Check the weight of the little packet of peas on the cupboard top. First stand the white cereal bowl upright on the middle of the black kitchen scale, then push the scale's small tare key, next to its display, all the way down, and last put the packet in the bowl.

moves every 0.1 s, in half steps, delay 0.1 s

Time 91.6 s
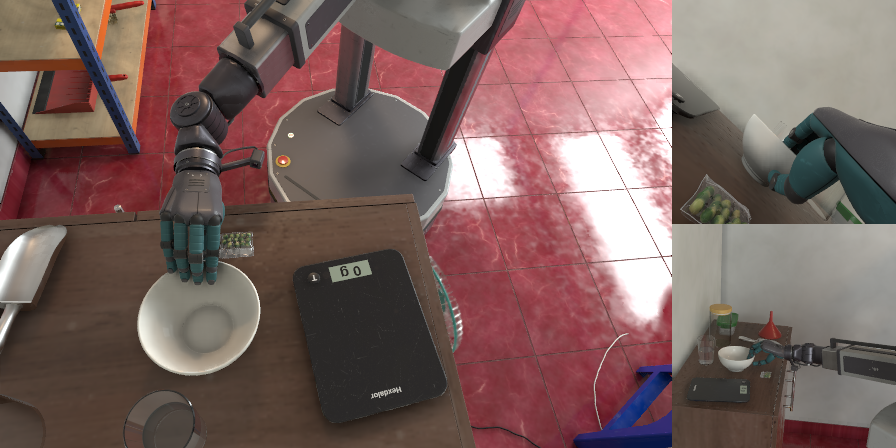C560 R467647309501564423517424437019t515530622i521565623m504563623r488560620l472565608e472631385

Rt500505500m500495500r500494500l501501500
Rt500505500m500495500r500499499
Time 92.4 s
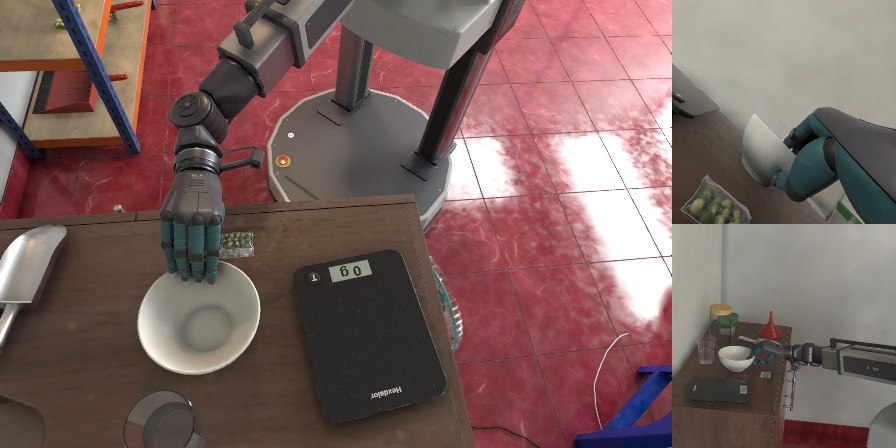C560 R467647309501564424517425437008t515535621i521563623m504554623r487558620l473565608e472631385

Rt505533483i500482495r501494498l500497500
Rt504529485i500486496m501494497
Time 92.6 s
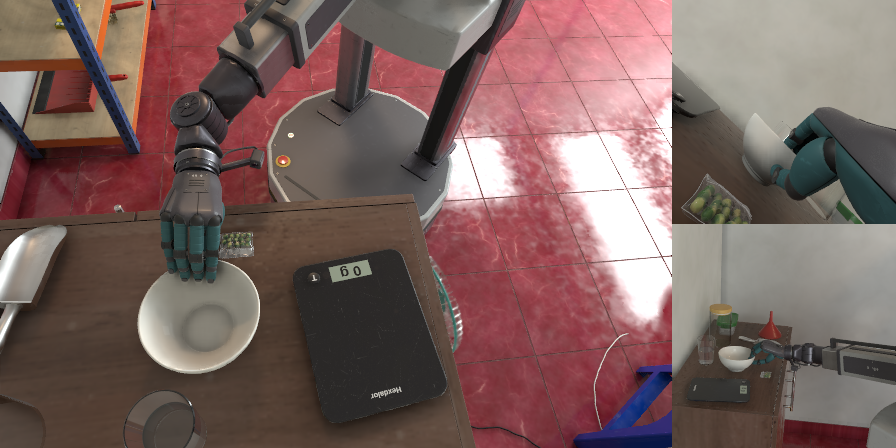C560 R467648309501565424517425436004t515536621i520560622m504553621r488557619l473565608e472631385

Rt502523489i500492498m500496498r500496499l500497500
R498498501497500499500t502524489m499497499l500497500
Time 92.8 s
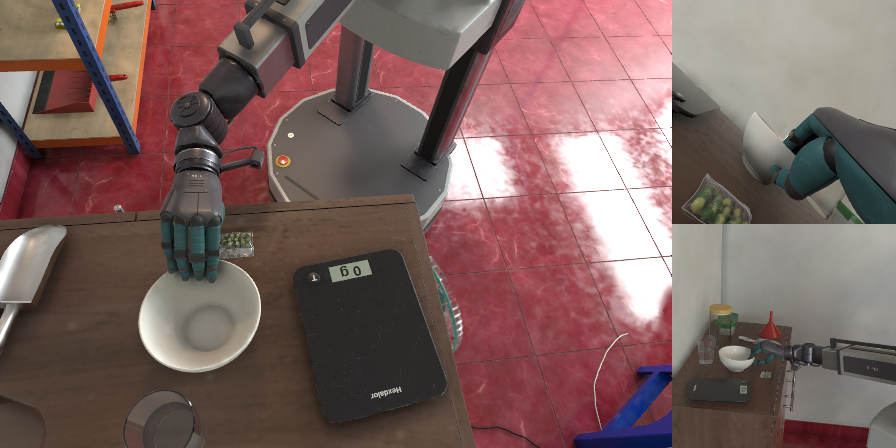C560 R467648309501565424517425436005t516535622i521560622m505552621r488557619l473564608e472631385

Rl500496500
R504484498499496498500t502525489
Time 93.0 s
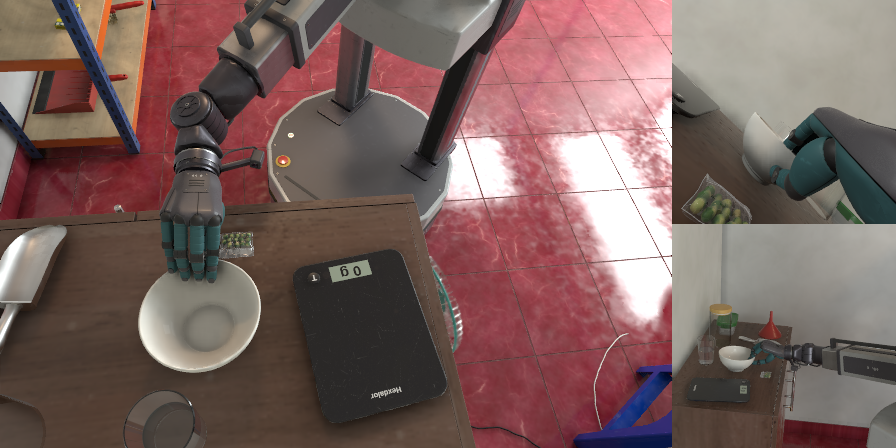C560 R467648309501564423516424437006t516535622i521560622m504553621r487557620l472563608e472631385

R512458497500490500500t502525488l501495499
R533446497498486501500
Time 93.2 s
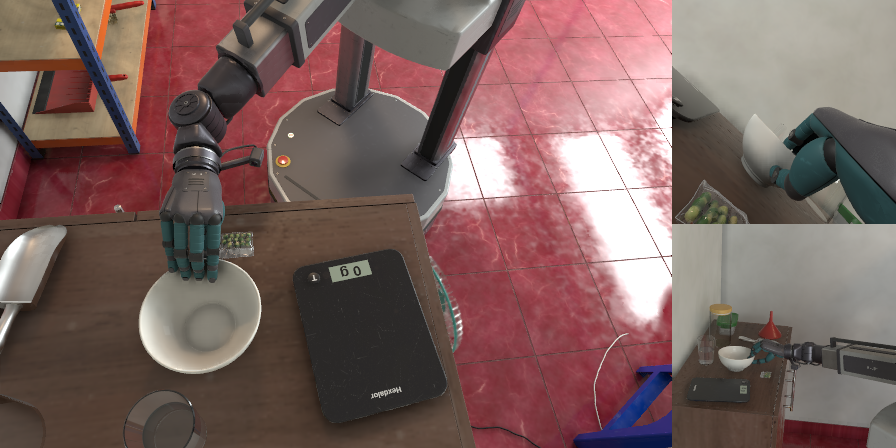C560 R468645309503565424518425437006t516535622i521561622m504552622r487556619l472562608e472631384

R561452496497482499500t502527487i499488497r501496499
R580466495497480499500t502530485i499486496m501497498l501499500
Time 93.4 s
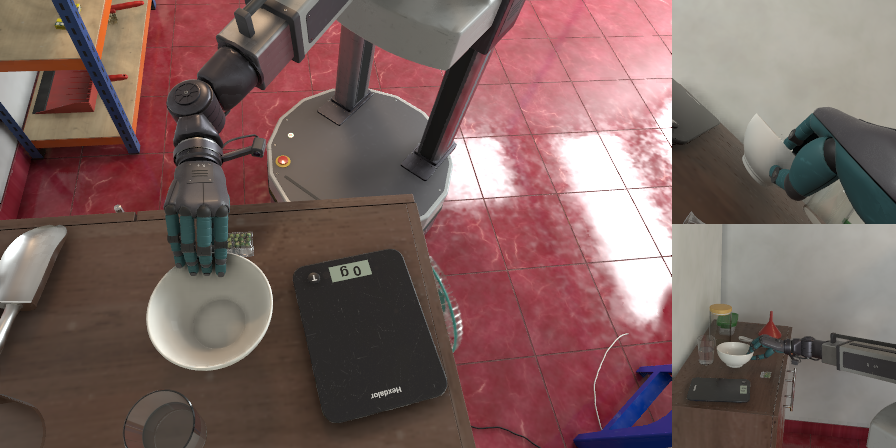C560 R473640309507565424522425438006t516535622i521561622m504552621r487556619l473561608e472626384

R590482493497480499500t503533482i500484495m501496498r501496498l501500500
R595494493499482498500t503535481i500484495r500495498l501499500
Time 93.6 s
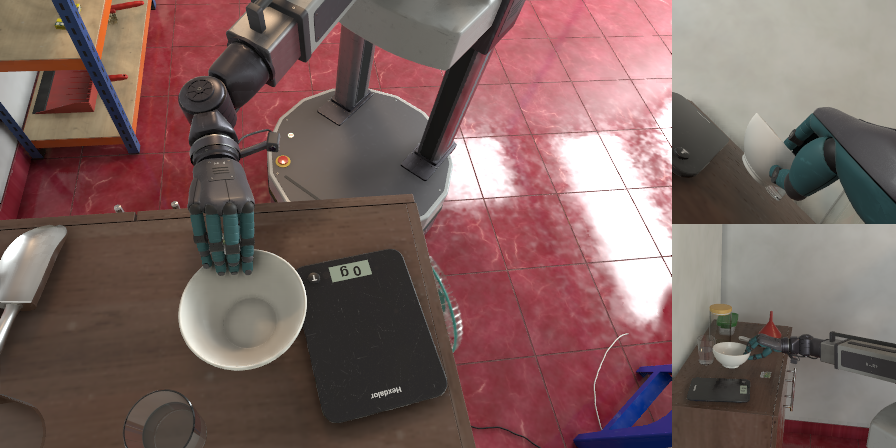C560 R483637308513565425526425440006t516535622i520561622m504552621r488556620l473562608e477623383

R595498493499482498500t503534481l501496500
R590500493497482499500r500495498
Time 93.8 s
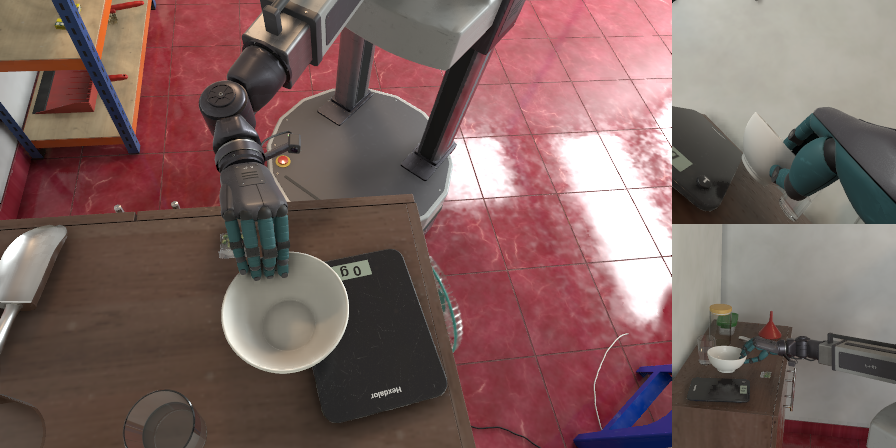C560 R494637307518565426530425441005t516535622i521560622m505552621r488556619l473562608e483622381

R588502493497482499500
R576508494497484499500
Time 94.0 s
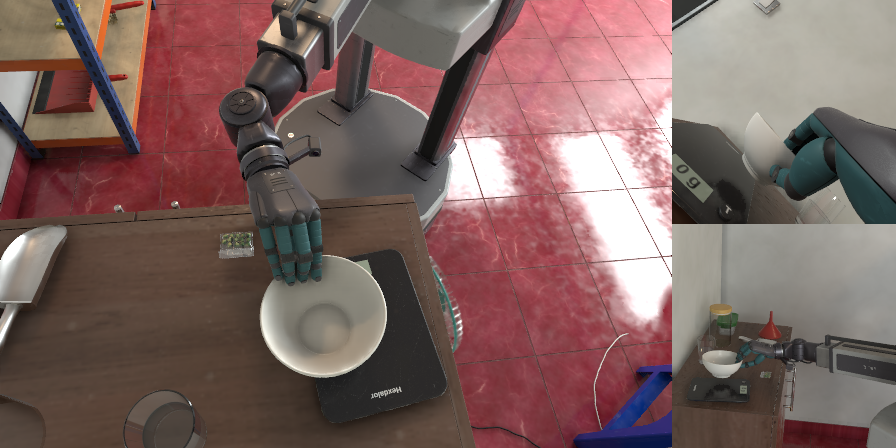C560 R504637306523565427534425444005t516536622i521560622m505552621r487555619l473561608e488622379

R555518497499486498500
R532518498499490498500
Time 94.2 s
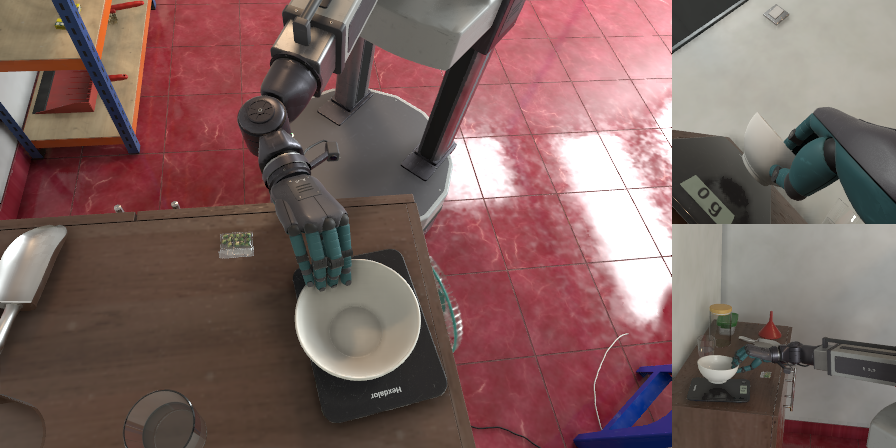C560 R512638305527564428537424446005t516536622i521560622m505552621r487555619l473561608e493623377

hold
Rt502534481l501496499
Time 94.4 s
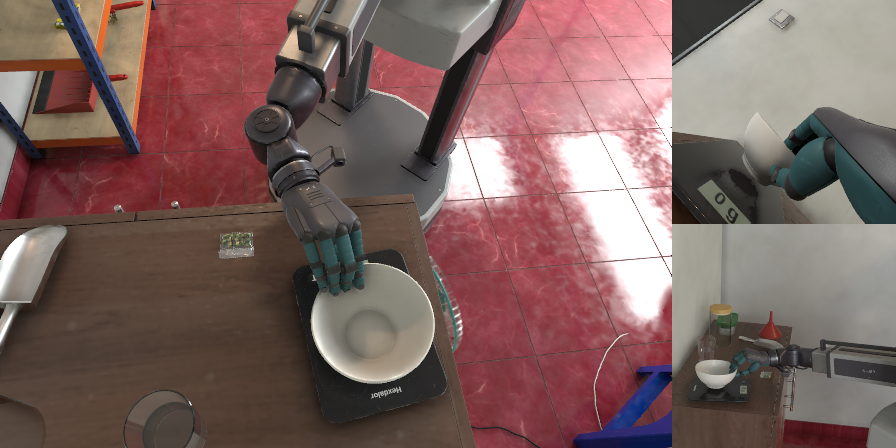C560 R515640305529564429538424447005t516536622i521560622m505552621r487555619l473561608e495625376

R496498502
R498498501
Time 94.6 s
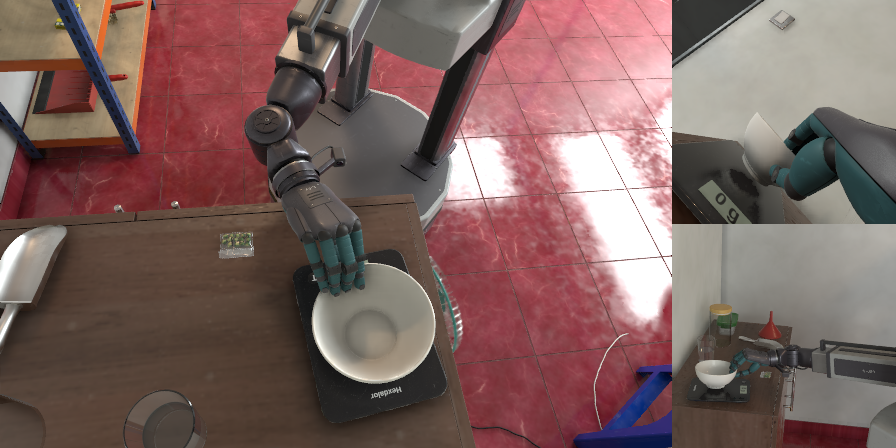C560 R515640305529564429538424447005t516536622i521560622m505552621r487555619l473561608e495625376

Rm500497499l501499500
hold
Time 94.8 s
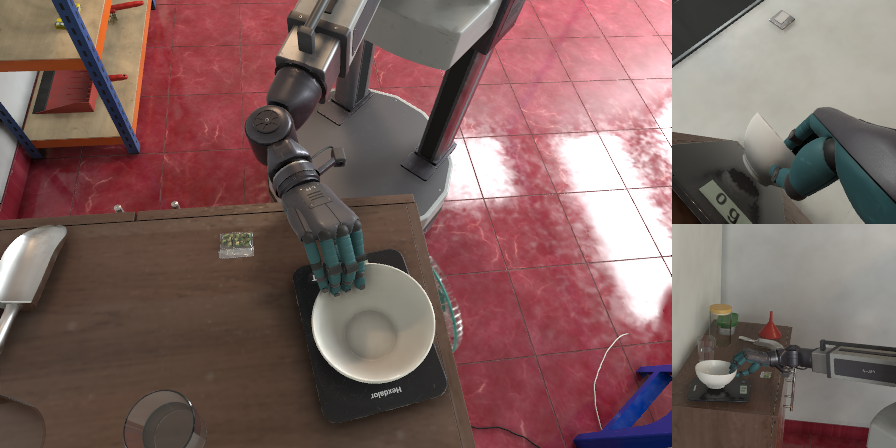C560 R515640305529564429538424447005t516536622i521560622m505552621r487555619l473560608e495625376

R496496500
Ri500485495l502495499
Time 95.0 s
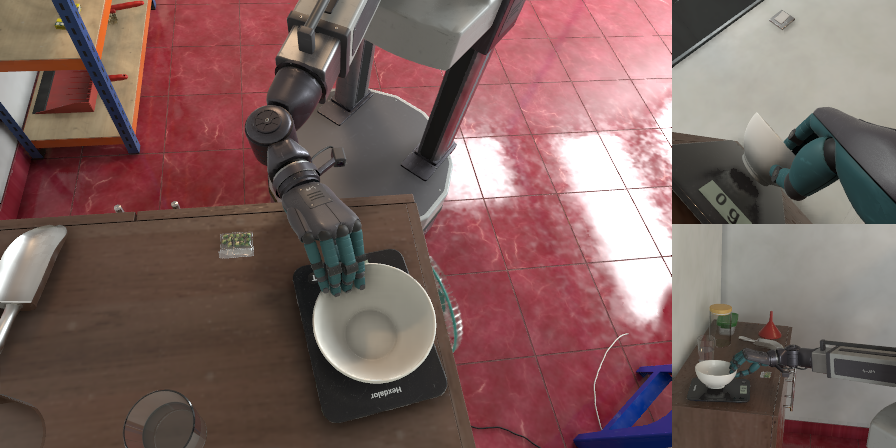C560 R515640305529564429538424447005t516536622i521560622m505552622r487556619l473562608e495625376

R496498500497500499500
hold
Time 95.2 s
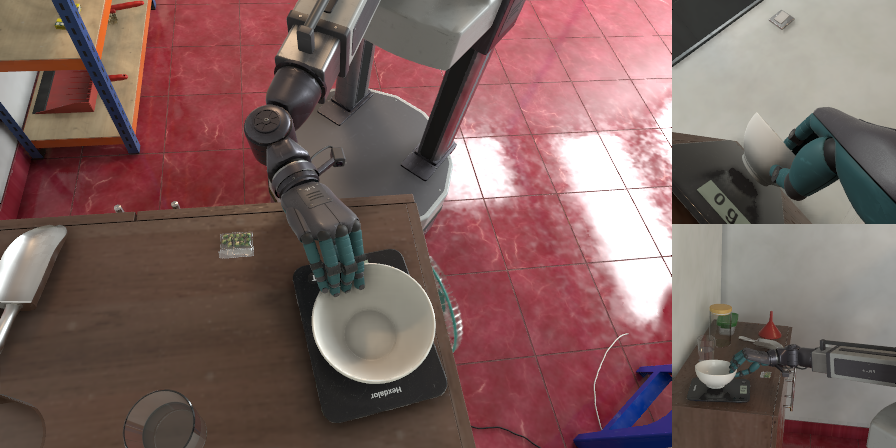C560 R515640305529564429538424447005t516536621i521560622m505552622r487556619l473561608e495625376

R498498501i499486496l501498500
hold
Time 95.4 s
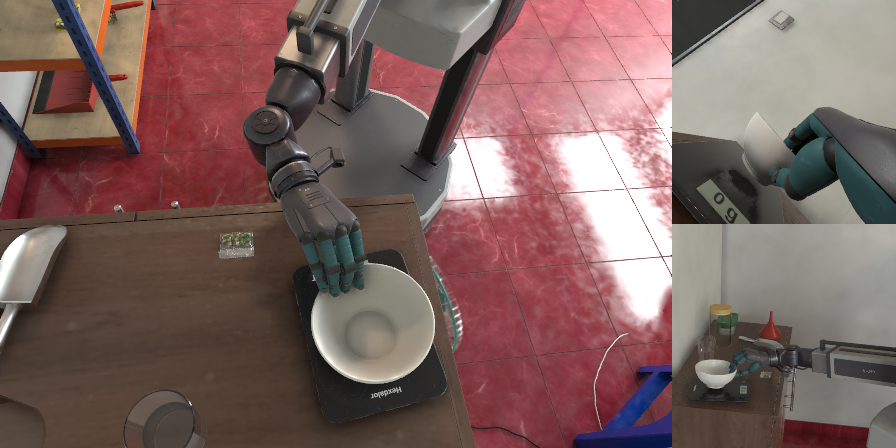C560 R515640305529564429538424447005t516536621i521559622m505552622r487556619l473561608e495625376

R500502500499500503500
R500506500500500504500t502534481i499484495m500498499l501495499
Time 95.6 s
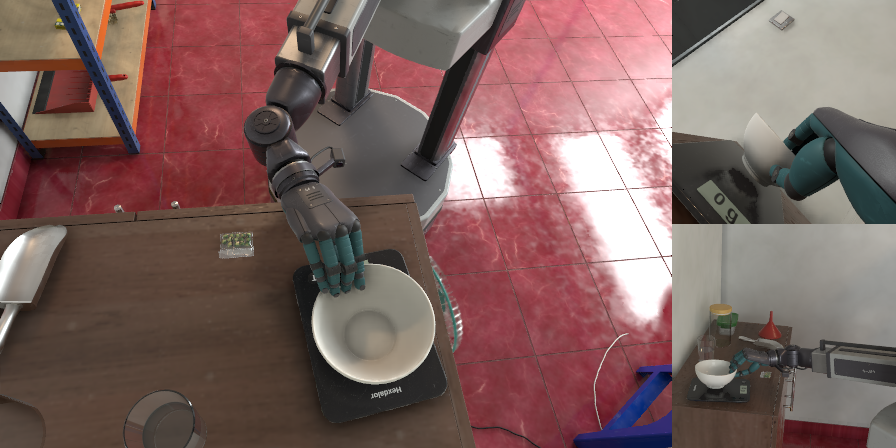C560 R515640305529564429539424447005t516536622i521560622m505552622r487556619l473562608e495625376

R501508502500500504500
R501508502500500504500
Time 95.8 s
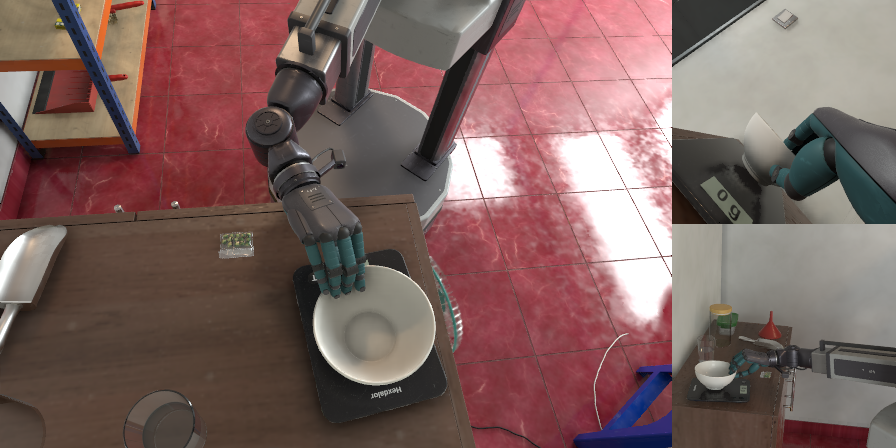C560 R515641304528565429540425447005t516536622i521561622m505552622r487556619l473561608e496626376

R500506500500500504500t501534481l501498500
R500504500502500504500
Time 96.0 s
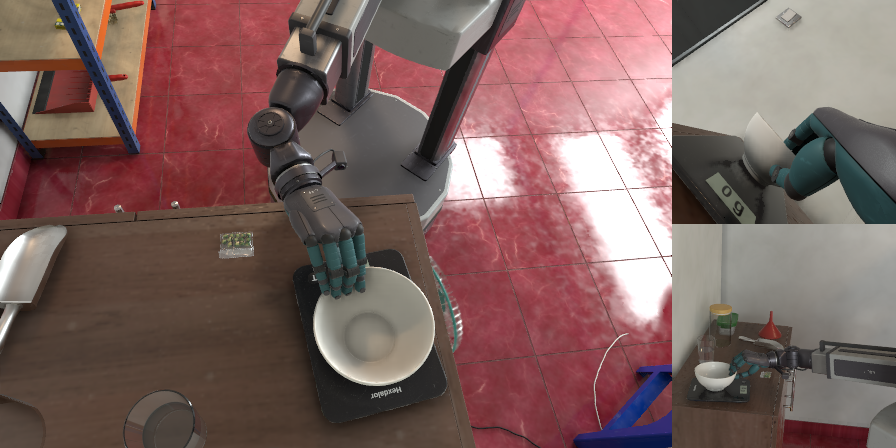C560 R516642305526566429542426447005t516536622i521560622m505552622r487556619l473561608e496626376

R498502501
Rl502495499
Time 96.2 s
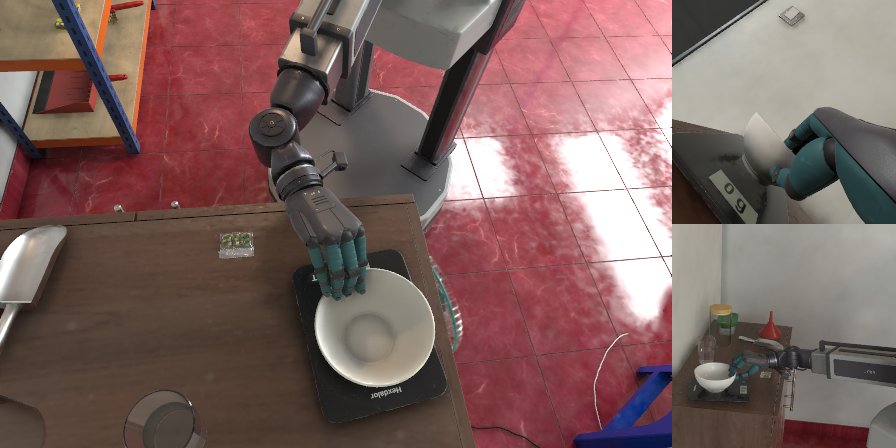C560 R516643305525567430543428446005t515536621i521560622m505552622r487556619l473562608e496626376

hold
hold
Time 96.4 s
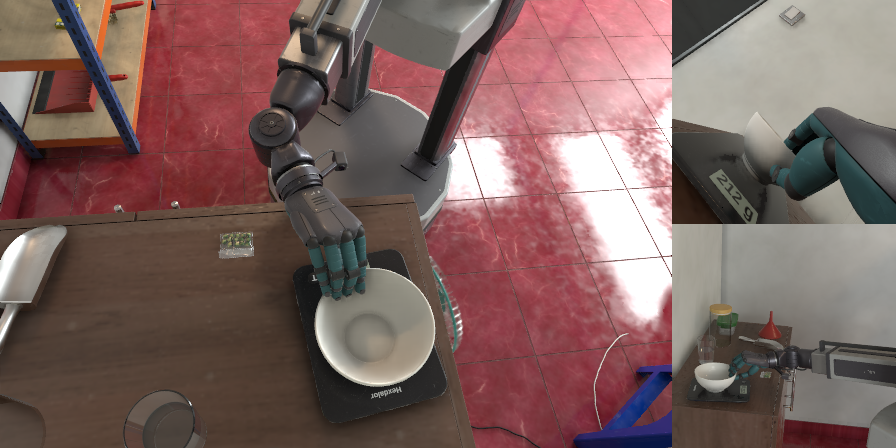C560 R516643305525567430543428446005t516536621i521560622m505552622r487556619l473561608e496626376

R498500501t500520491i500492498m500499499r500497499l501498500
Rt500502499i500499500m500499500r500499500l500499500
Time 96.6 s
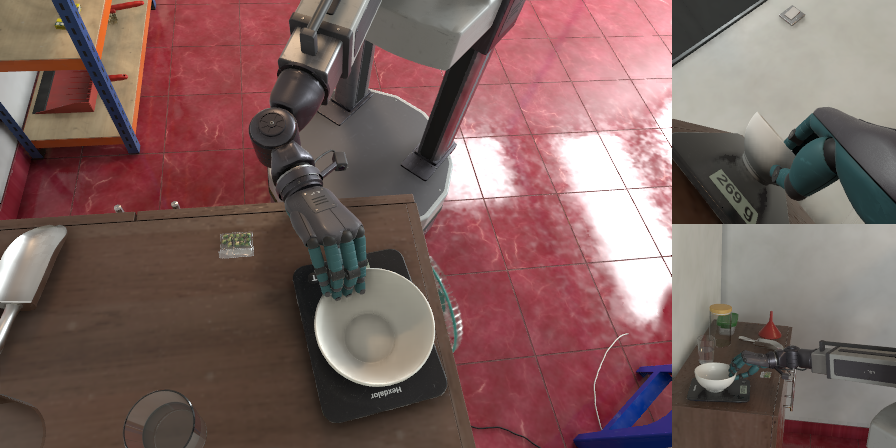C560 R516643305525567430543428446005t516536621i521560622m505552622r487556619l473561608e496626376

Rt500499500i500501500m500501500r500501500l500501500
R498500501500500500500l500501500
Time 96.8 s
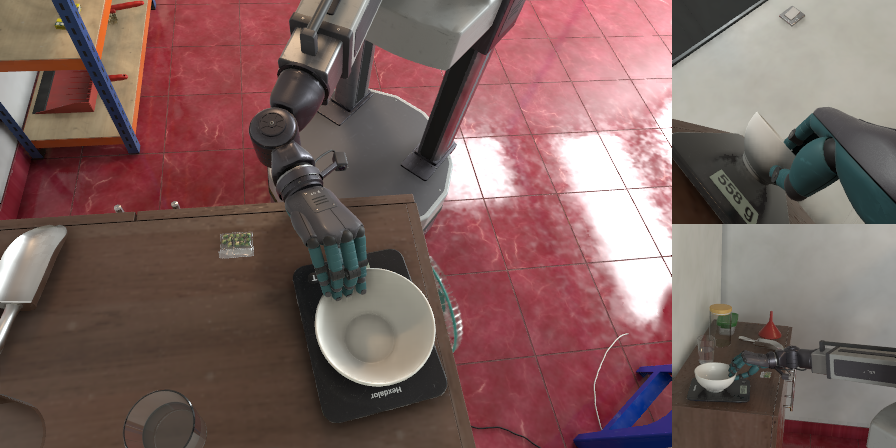C560 R516643305525567430543427446008t516534622i521561623m505553622r487556620l473562608e496626376

Rt500500499i500501500m500502500r500501500l500502500
Rr500502500l500502500
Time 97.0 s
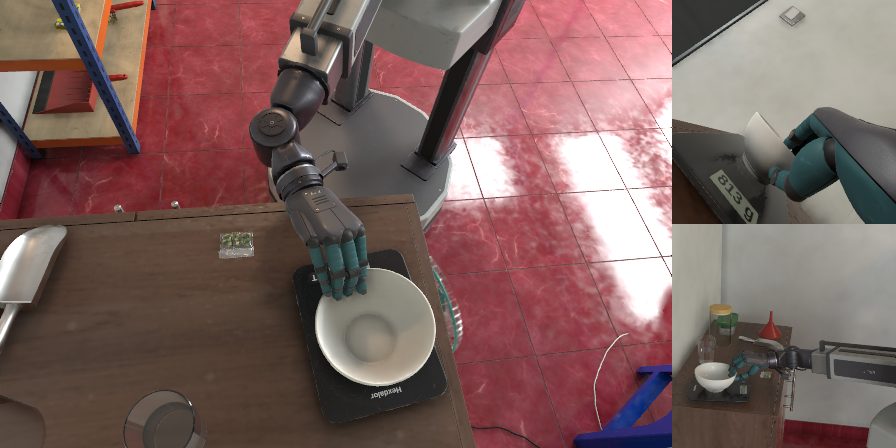C560 R516643305525567430543428446010t516533622i521562623m505554622r487557620l473563608e496626376

R497500499t500497500i500504500m500504500r500504500l501504500
Rt499492500i500512500m500511500r500514500l501509499
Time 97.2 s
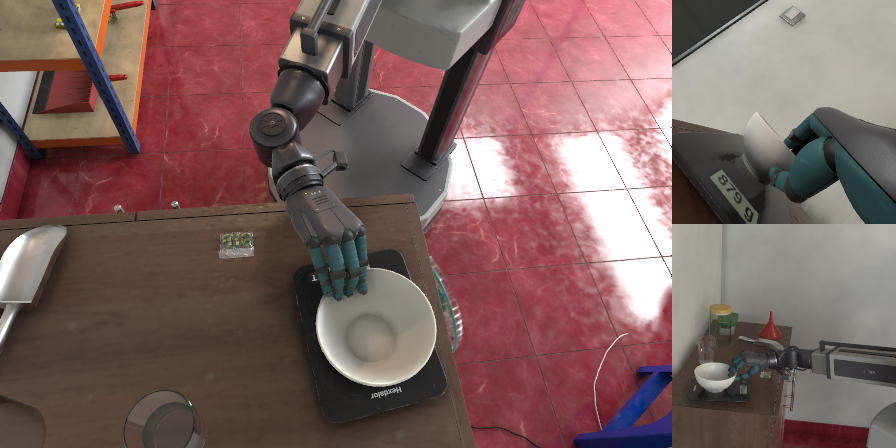C560 R516643305525567430543427446011t516533621i521563623m504555622r487559620l473564608e496626376

Rt499490500i500515499m500514500r501510499l501511499
Rt500489501i500517499m500515501r500511500l500510499
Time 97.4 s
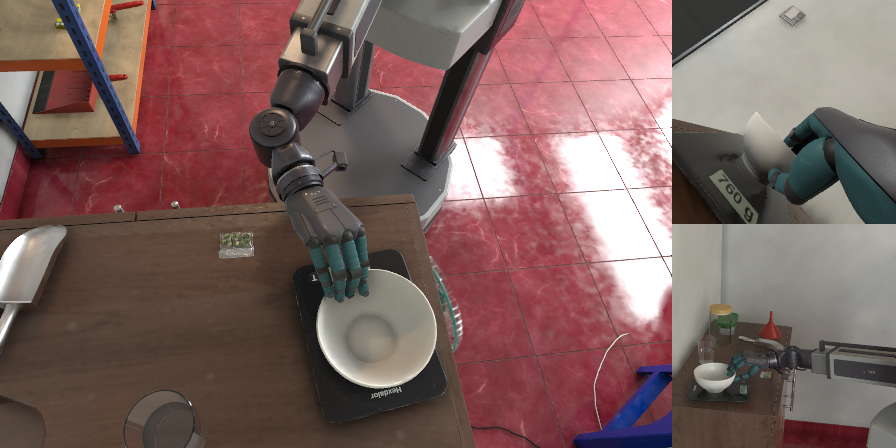C560 R516643304525567430543428446022t515528622i521570624m504561622r487566620l473569608e496626375

Ri500507499m500511501r500507500
Rt500496500i501500500l499503500
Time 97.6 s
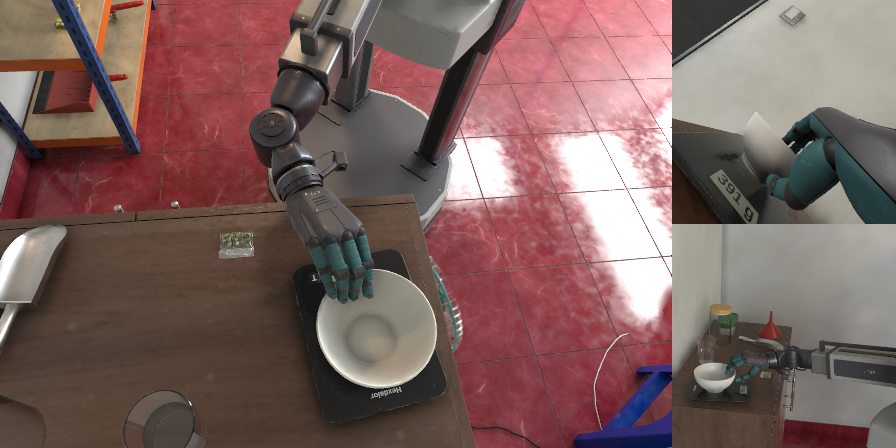C560 R516643304525567430543427446038t515522622i521581623m504570623r488571619l473576607e496626375

Rt500499500i500496500l499500500
Ri500496500l499500500
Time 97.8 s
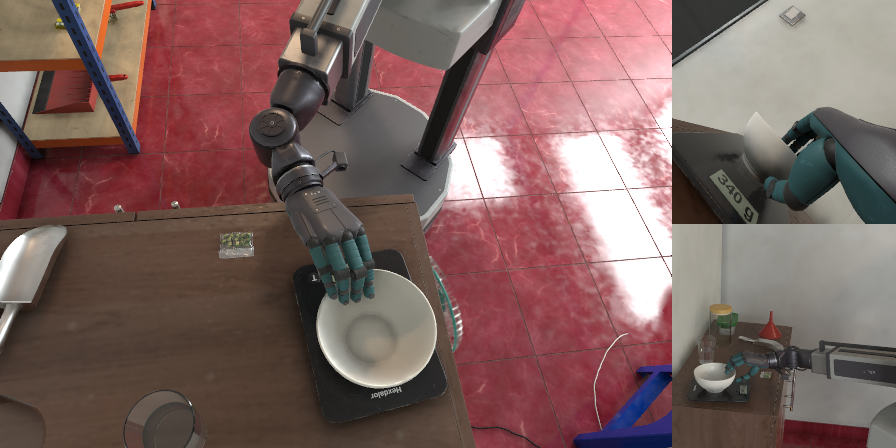C560 R516643304525567430543427446042t515520622i521580623m504574623r487575620l473577607e496626376

R493488505500498504500i500497500
R489464515500494515500i500497500
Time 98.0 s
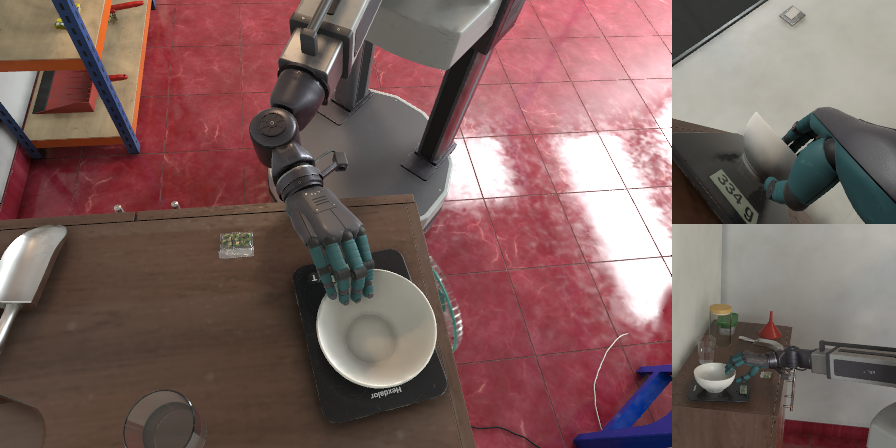C560 R516643305525567430543428446041t515520622i521577623m504575623r487575620l472577607e496626376

R481448523500492526500
R475452523498492531500
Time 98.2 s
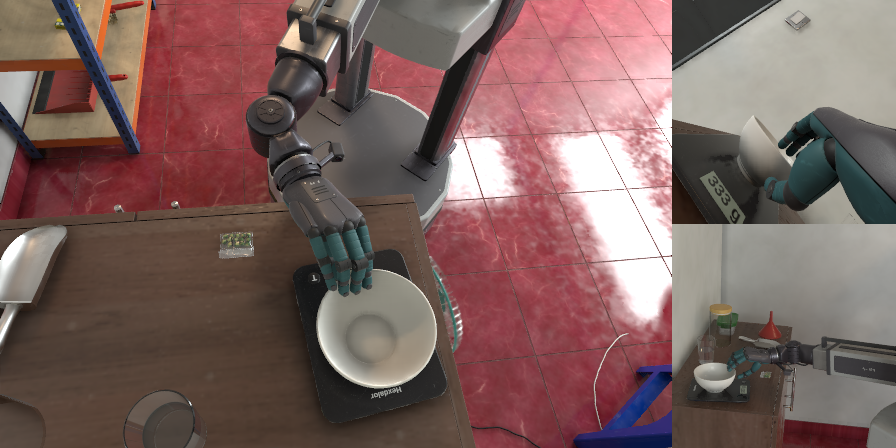C560 R514638307522569431550431447040t515520622i521576623m504575623r487575620l472577607e496622376

R470466521497490534500
R466484518499490535500
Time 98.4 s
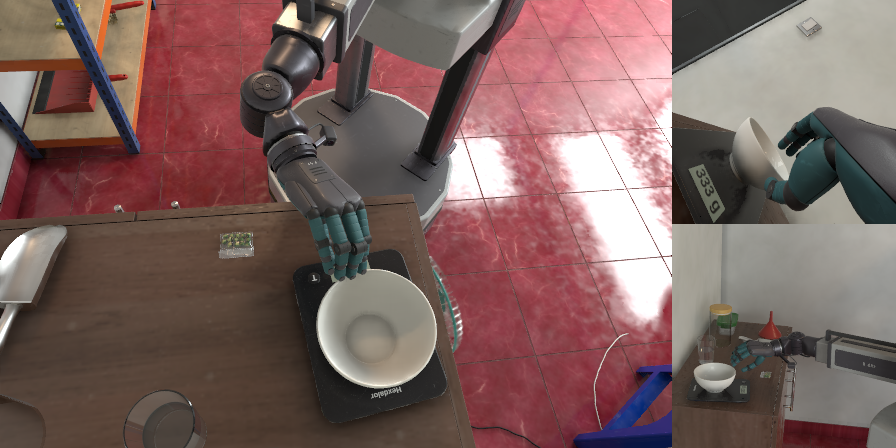C560 R512634309515571431560438450040t515520622i521575623m504575623r487575620l472577607e494615378

R463500515499490535500
R462512514499488535500
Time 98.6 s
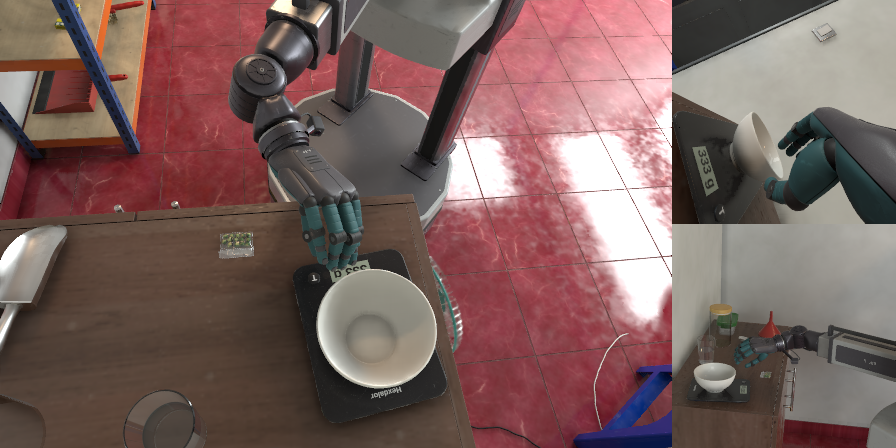C560 R508632311508572431570447452040t515520622i521575623m504575623r487575620l472577607e492611379

R463522511499490535500
R465528510499490535500
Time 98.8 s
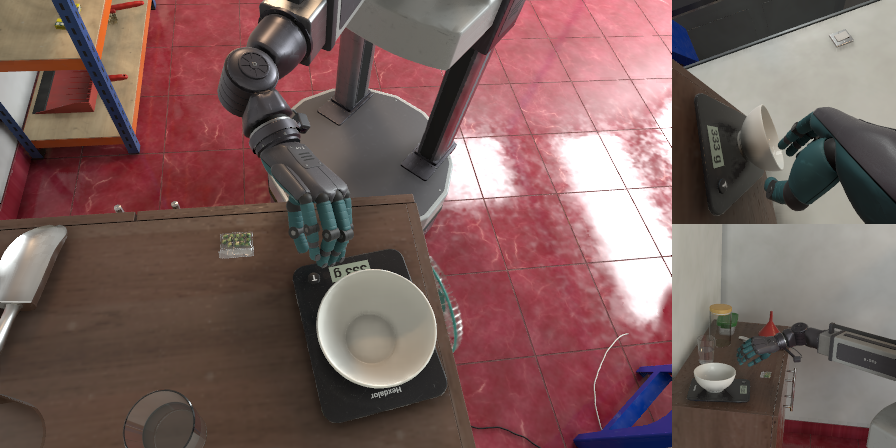C560 R503634313501572431578457456040t515520622i521575623m504575623r487575620l472577607e490609380

R469536509499490535500
R476544504499490535500
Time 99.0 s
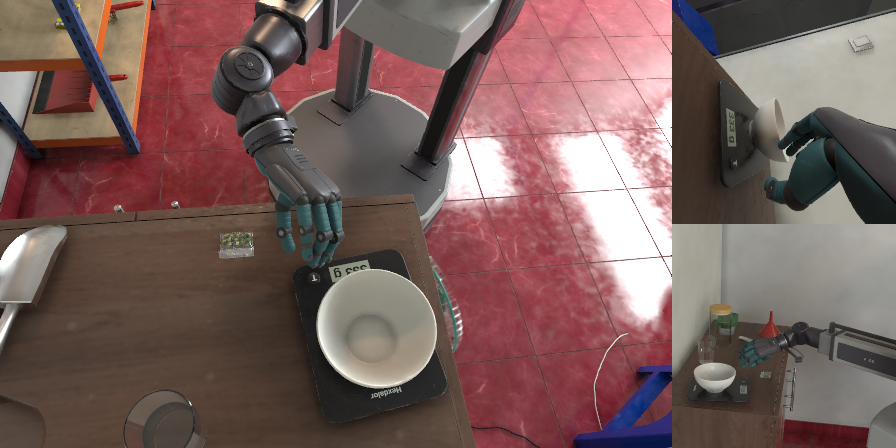C560 R500638314494572431585468459040t515520622i521575623m504575623r487575620l472577607e488609380

R483548501499490533500
R492548497499492529500
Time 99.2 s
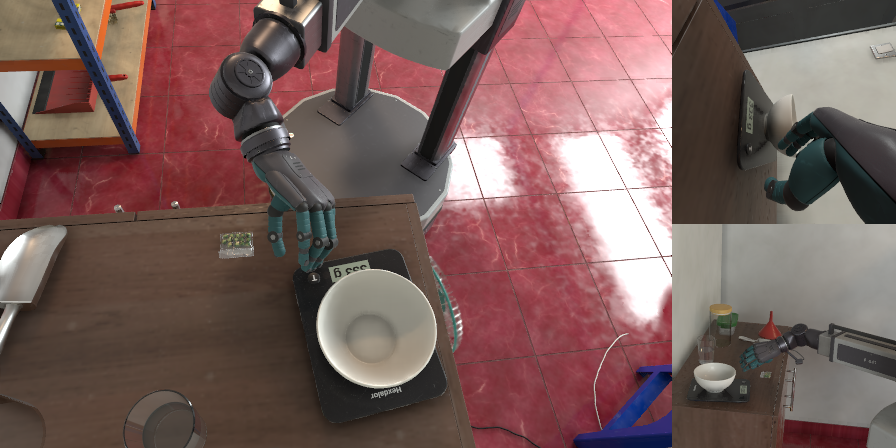C560 R497643314487570430590479462040t515520622i521575623m504575623r487575620l472577607e488610380

R498536496501496519500
R501518497501498508500
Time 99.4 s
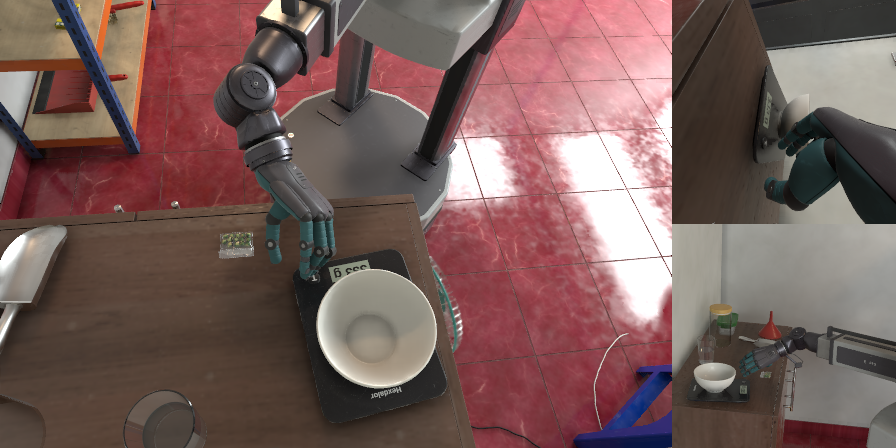C560 R497648314482568429593488465040t515520622i521575623m504575623r487575620l472577607e488613379

hold
R498500501
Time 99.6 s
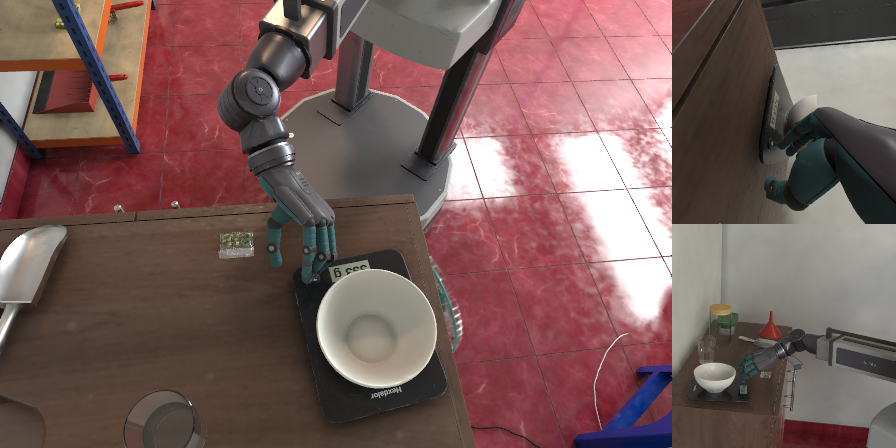C560 R497649314481568429593490465040t515520622i521575623m504575623r487575620l472577607e489614378

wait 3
R497504499
R498508501
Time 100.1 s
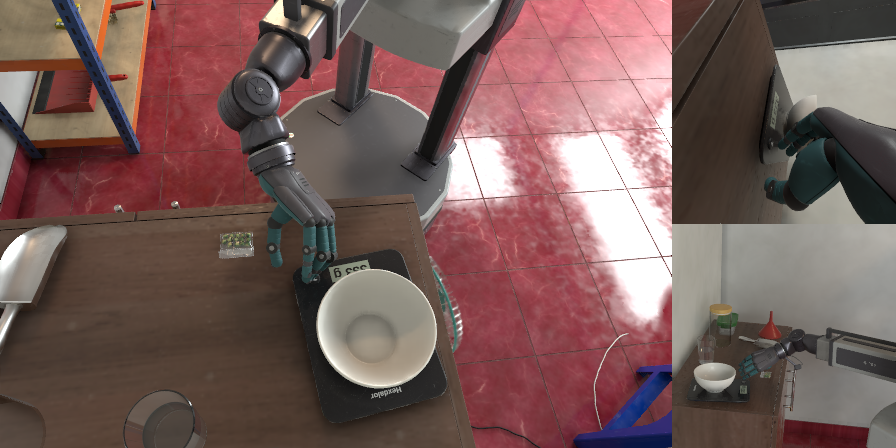C560 R497649314481568429593490465040t515520622i521575623m504575623r487575620l472577607e489614378

R498510501
R498510501
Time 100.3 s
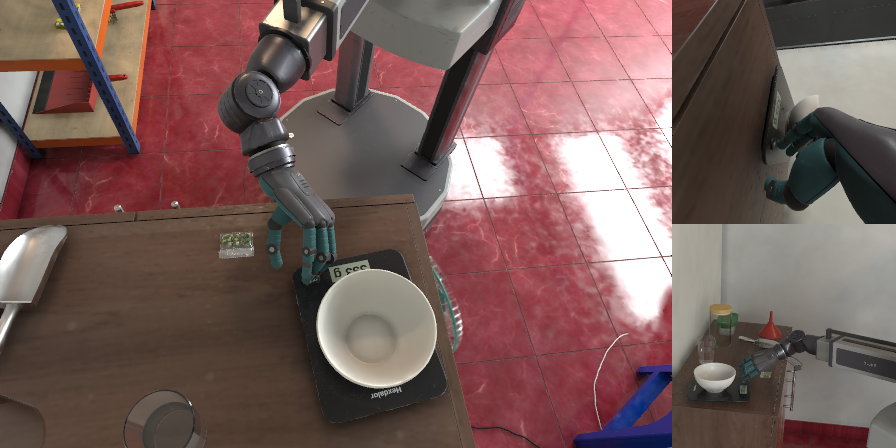C560 R497650314481568429593490465040t515520622i521575623m504575623r487575620l472577607e489615378

R497512499
R497512499
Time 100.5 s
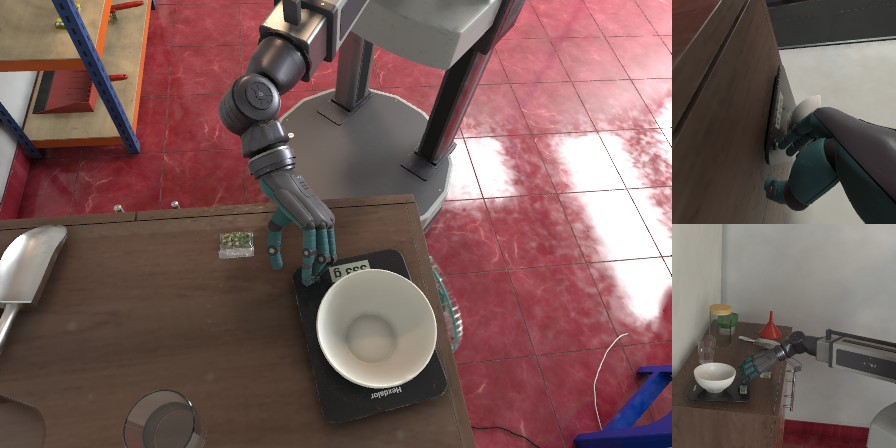C560 R497652314481568429593490465040t515520622i521575623m504575623r487575620l472577607e489616379

R498512501
R498514501
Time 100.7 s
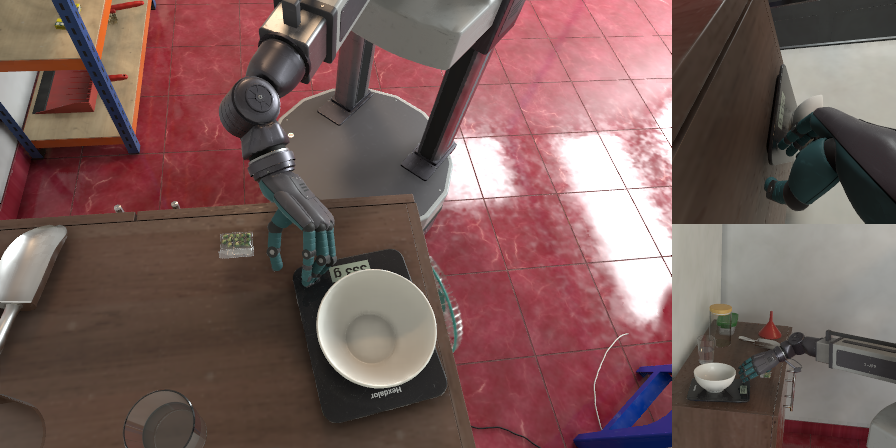C560 R497652314481568429593489465040t515520622i520575623m504575623r487575620l472577607e489617378

R497500499500500500500
hold
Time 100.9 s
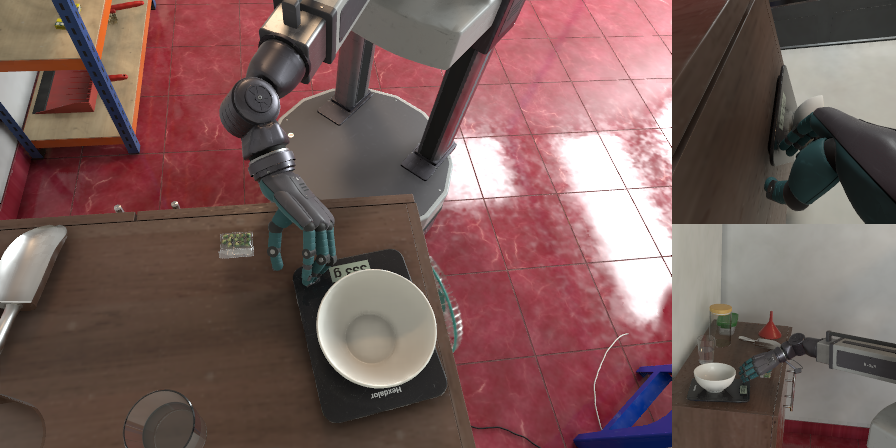C560 R497653314482568429593489465040t515520622i519575623m504575623r487575620l472577607e489618379

hold
Ri502500501
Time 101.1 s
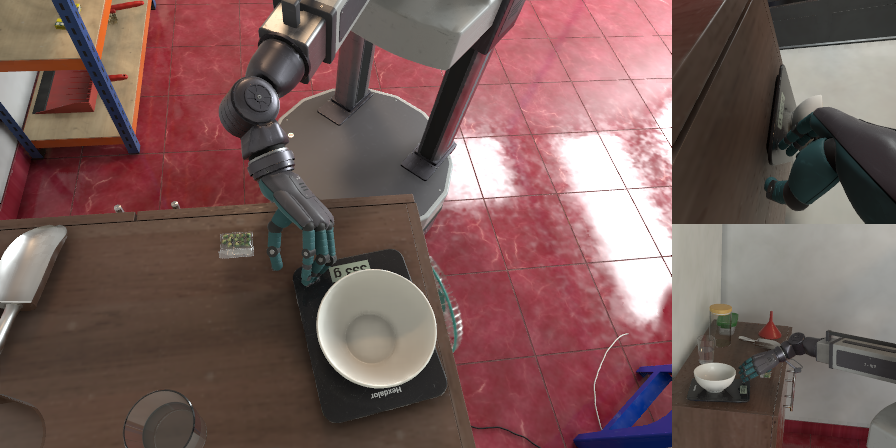C560 R497652314482568429593489465040t515520622i520575623m504575623r487575620l472577607e489617379

hold
hold
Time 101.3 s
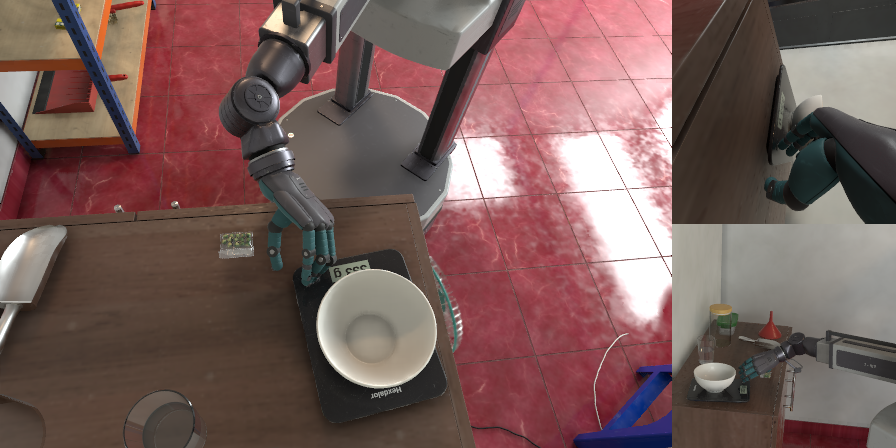C560 R497652314482568429593489465040t515520622i520575623m504575623r487575620l472577607e489617379

R497500499i502500500
R497486499
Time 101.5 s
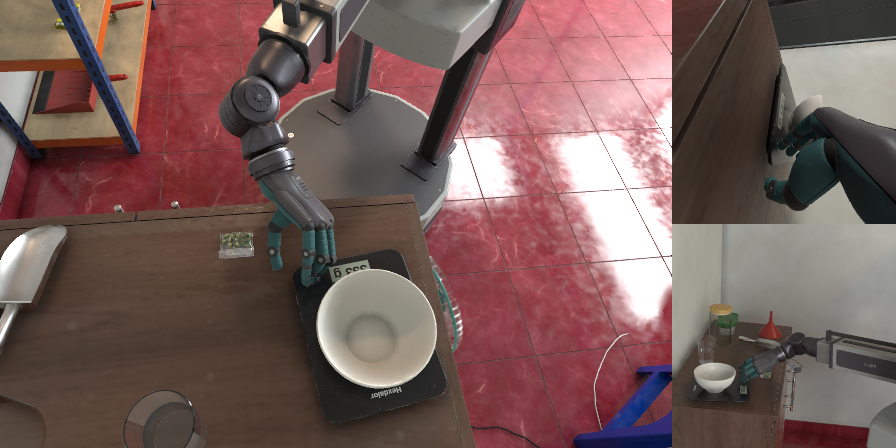C560 R497652314482568429593489465039t515520622i521575624m504575623r487575620l472577607e489617379

R497472499
R500478500
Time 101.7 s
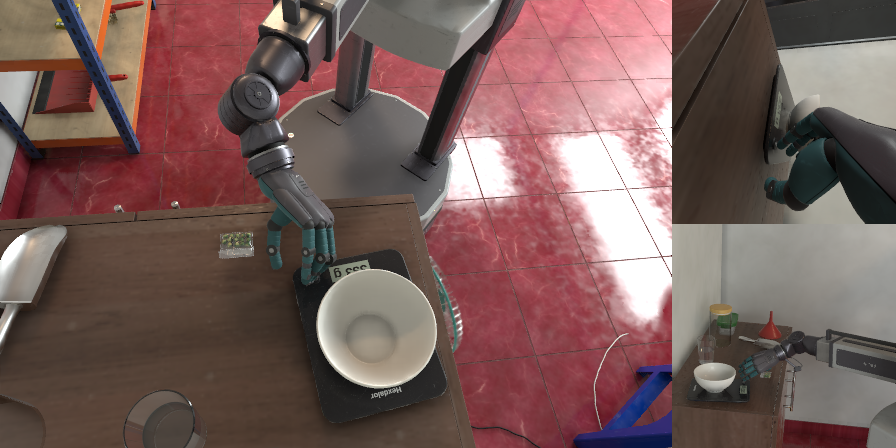C560 R497650314481568429593489465040t515520622i522575623m504575623r487575620l472577607e489616379

Ri499500500
hold
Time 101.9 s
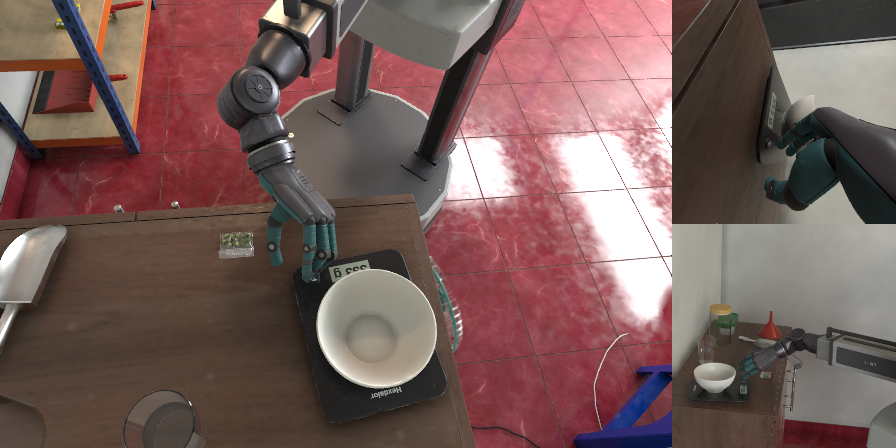C560 R497648314481568429593489465039t515520622i523575623m504575623r487575620l472577607e489614379

R496500500
hold
hold
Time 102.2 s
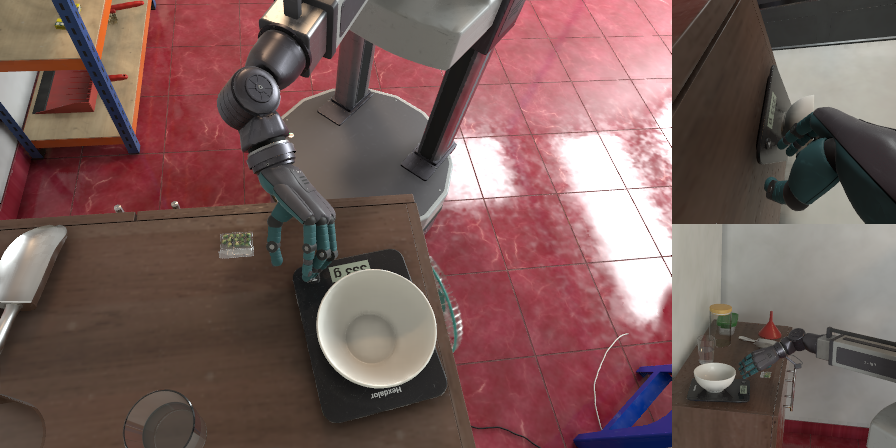C560 R497648314481568429593489465040t515520622i522575623m504575623r487575620l472577607e489614379

hold
hold
hold
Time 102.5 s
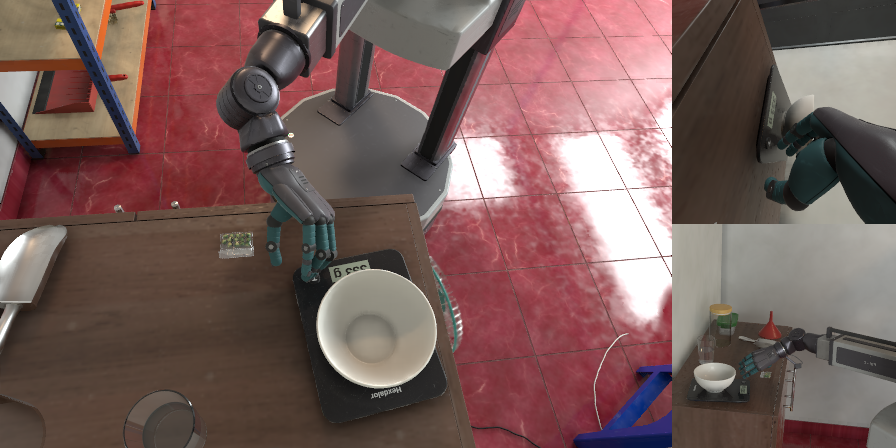C560 R497648314481568429593489465040t515520622i521575623m504575623r487575620l472577607e489614379

R477494512501492502500t500498500i500502500m500502500r500502500l501501500
R454490526502486504500t500495500i500505500m500506500r500506500l501504499
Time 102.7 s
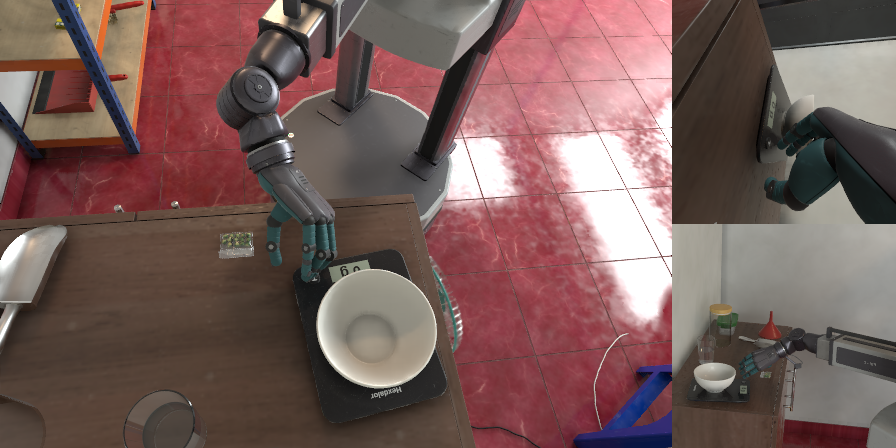C560 R496648314482568429593490466040t515520622i521575623m504575623r487575620l472577607e489614379

R438494534502482504500t500492500i500509500m500509500r500509500l500508498
R427502539502478504500t500490500i499510500m500510500r500510500l500509498
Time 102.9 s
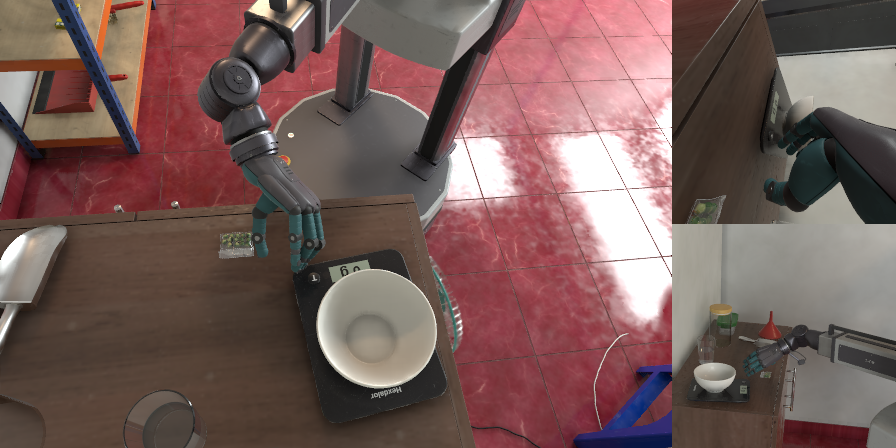C560 R491647317485568428595491472046t515517622i522578623m504578623r487579620l473580607e484612380

R424510541502478504500l499507498
R429518538503478503500l500504499
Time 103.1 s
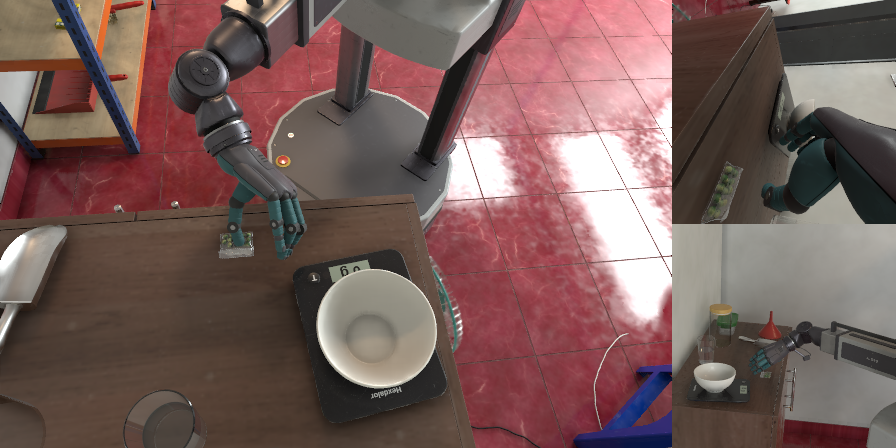C560 R483647322490568427598493480058t515511622i521585623m504585623r487585620l472586605e476612381

R445526529503480503500
R466530518502486504500
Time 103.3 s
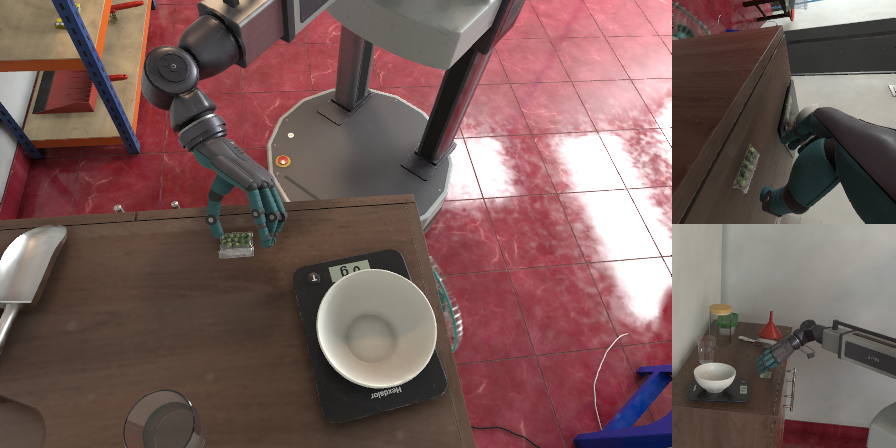C560 R476650326495569427599494488062t515509622i521586623m504586623r487587620l472588605e467613383

R484520509
R494506502502498499500
